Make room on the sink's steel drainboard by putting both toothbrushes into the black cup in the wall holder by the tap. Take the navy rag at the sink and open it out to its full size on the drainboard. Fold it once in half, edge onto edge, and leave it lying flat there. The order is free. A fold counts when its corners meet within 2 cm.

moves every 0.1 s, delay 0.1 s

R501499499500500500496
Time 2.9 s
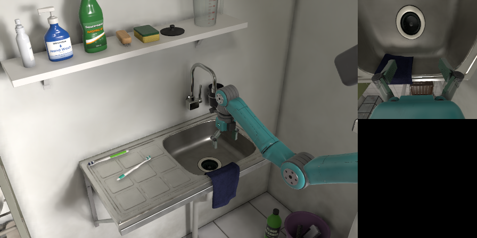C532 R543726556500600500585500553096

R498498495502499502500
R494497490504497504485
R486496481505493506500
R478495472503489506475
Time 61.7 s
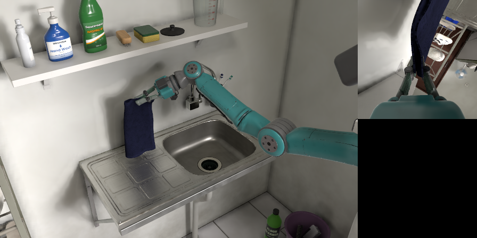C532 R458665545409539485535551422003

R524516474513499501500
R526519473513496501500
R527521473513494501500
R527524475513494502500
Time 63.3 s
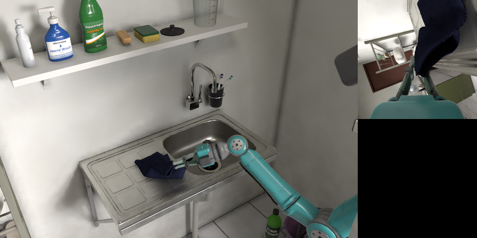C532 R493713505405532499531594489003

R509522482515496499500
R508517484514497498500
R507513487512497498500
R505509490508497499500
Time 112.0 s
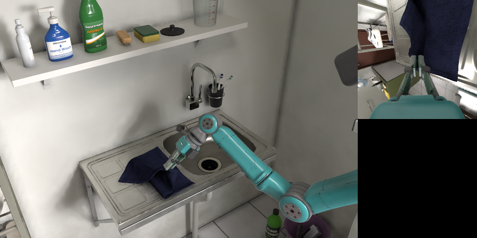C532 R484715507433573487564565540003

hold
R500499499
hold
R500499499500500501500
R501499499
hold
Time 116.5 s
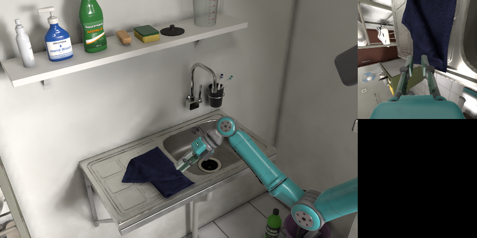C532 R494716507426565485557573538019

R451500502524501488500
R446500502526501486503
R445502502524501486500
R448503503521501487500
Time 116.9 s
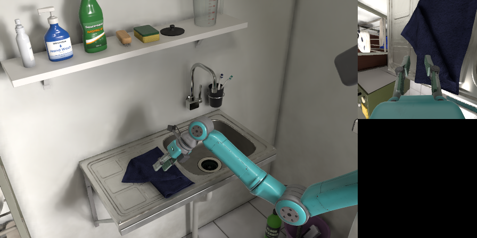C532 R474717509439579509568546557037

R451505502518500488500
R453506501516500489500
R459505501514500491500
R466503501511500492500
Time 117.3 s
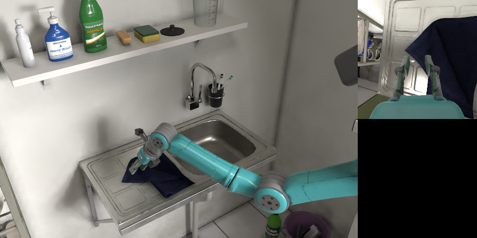C532 R452720511455584531574516566037

R476502501508500494500
R486500500505500497500
R495500500
R499499500501500500500
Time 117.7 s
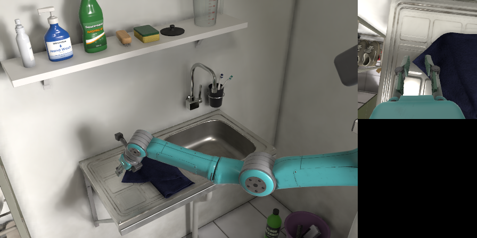C532 R440722511462583541574500567037

R501498500
hold
R502499500
R502502500
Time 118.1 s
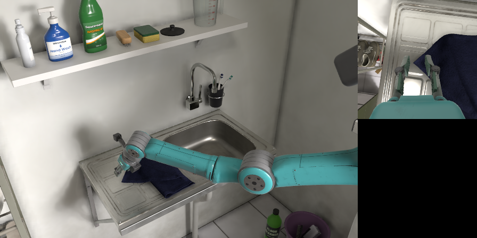C532 R440722511463583542574500567037

R502505500
R501510499
R501514499
R501514499
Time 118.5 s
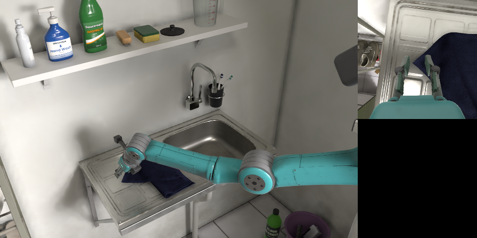C532 R440725511463583542574500567037

R502512499
R502508499
R502505499
hold
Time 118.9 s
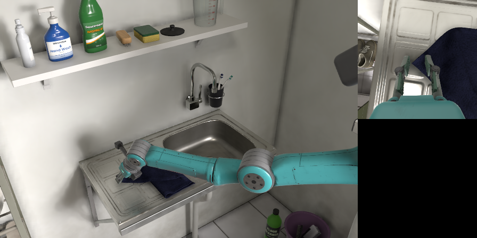C532 R440731511463583542574500567037

hold
hold
R502500500499500500491
hold
hold
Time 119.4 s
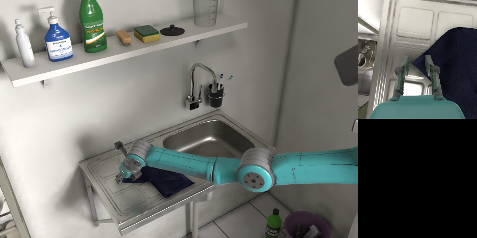C532 R440731511463583541574500567037

hold
hold
R502501499500500500497
hold
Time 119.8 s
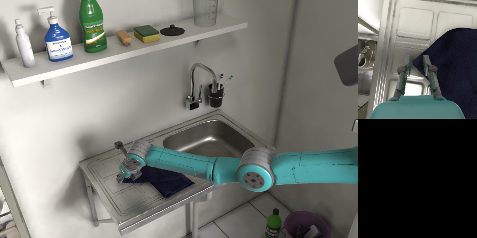C532 R440731511463583542574500567026

hold
R503501500500500500493
R504501501
R505501502499500500491
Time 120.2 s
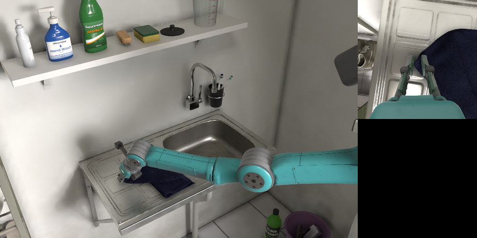C532 R440731512463583542574499567018

R506501503
R506501503500500501495
R506500503
R506500502
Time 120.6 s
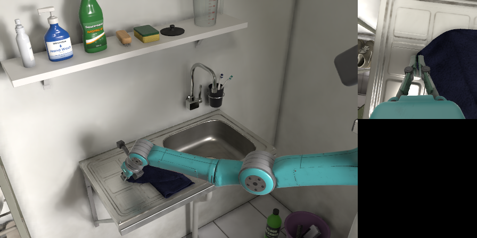C532 R441731513462582542574500567003

R506500503
hold
R503500501
hold
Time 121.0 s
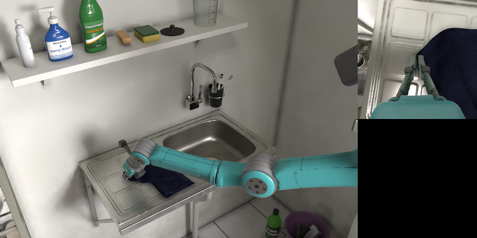C532 R443731514462582542574500567003

hold
hold
R503498500
R505494501
R507489503499499500500
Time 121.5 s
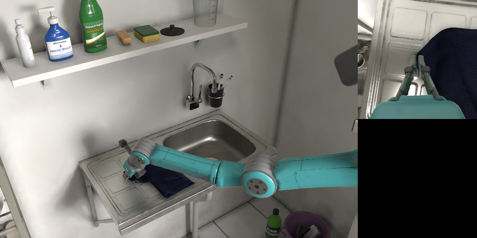C532 R443731514462583542574500567003

R509483504
R512479506499499501500
R515478508499498501500
R518479512498498502500
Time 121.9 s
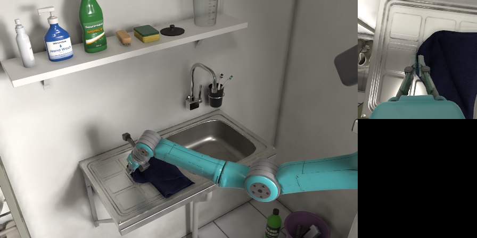C532 R447724516461583540573502568003

R520481513498497502500
R522483516498497502500
R523486518497496503500
R523489521496496503500
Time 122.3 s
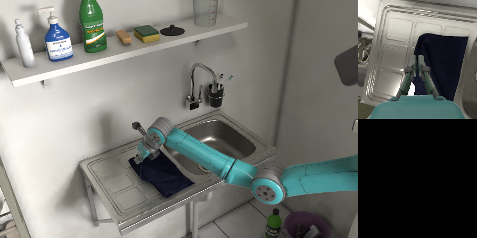C532 R456716523456583535570506572003

R522493522496496503500
R520495524497496503500
R518500526497495503500
R514504527496495503500
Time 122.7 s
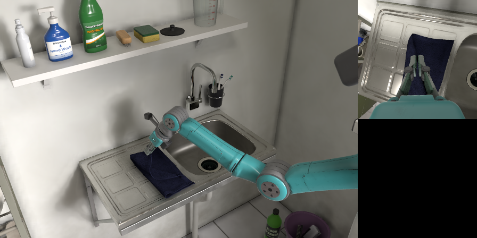C532 R465714533451582528564513575003

R511507528496496503500
R509509527497496503500
R508511526497496502500
R506512525497497502500
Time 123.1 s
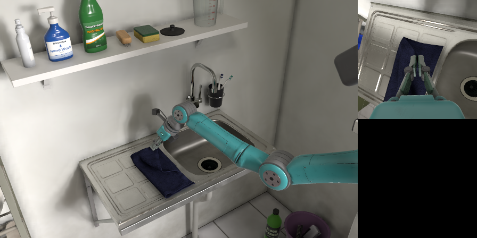C532 R469719545446581520558520579003

R505510523498497502500
R504510520498497502500
R502509518498498502500
R501509516499499501500
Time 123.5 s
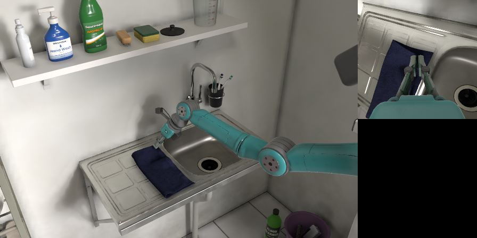C532 R471724555443581514554524580003

R501507513499499501500
R502504509
R503501505500499500500
R501500501
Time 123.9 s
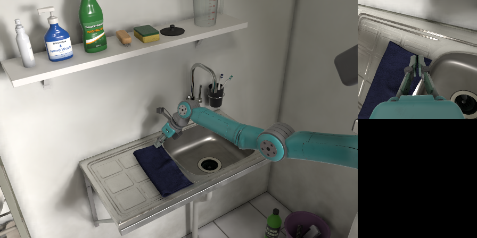C532 R471728560442580512553526581003

R501499500
hold
hold
R501499500
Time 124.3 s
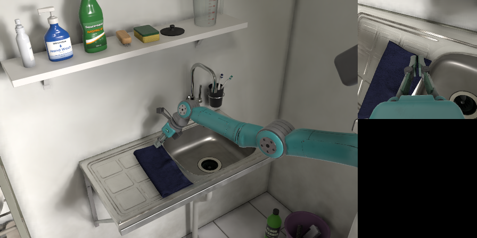C532 R471728561442580512552526581003

R502500501500500500516
R502499501
hold
hold
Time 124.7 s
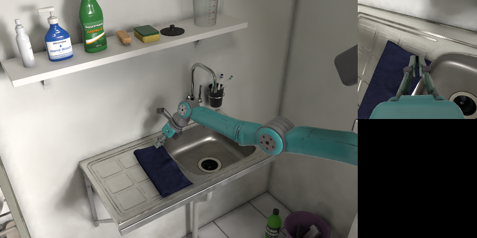C532 R471728561442580512553526581011

hold
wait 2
R503496499
R504492499
R506486496
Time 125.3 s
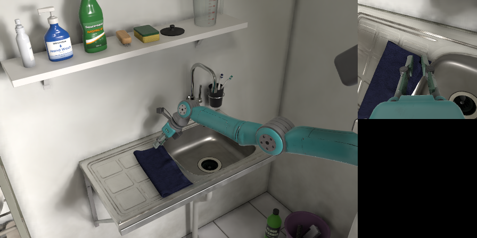C532 R472728561442580512552526581019

R508480492
R510474484
R511470476
R512472471
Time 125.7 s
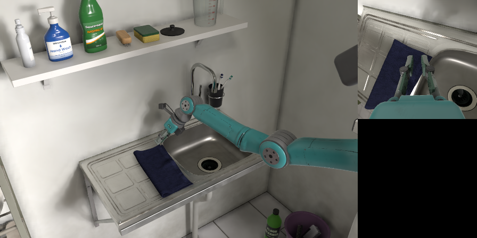C532 R474720558442580512553526581019

R511476470
R509484476
R506491483
R503495491
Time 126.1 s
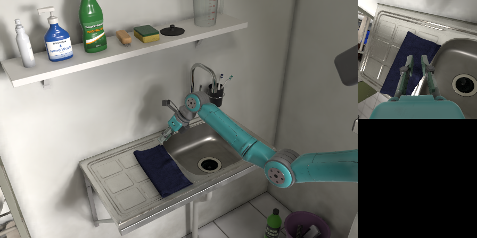C532 R479710546442580513553525581019

hold
hold
hold
R498502503502499499497
R495507509505498498490
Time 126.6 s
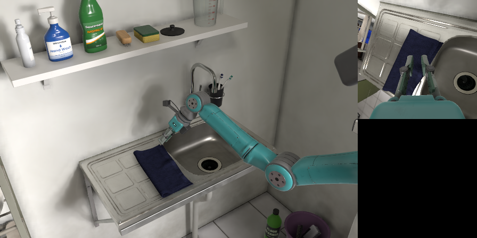C532 R479710544442580512553526581019

R491513518508497496500
R488519525511496495481
R487521526512496494500
R490521525511497494500
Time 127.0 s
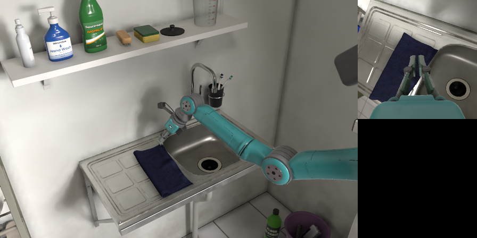C532 R475716552446582519550514586000

R494519521508498496500
R498517516504499498500
R501513512
R503510509501500500500
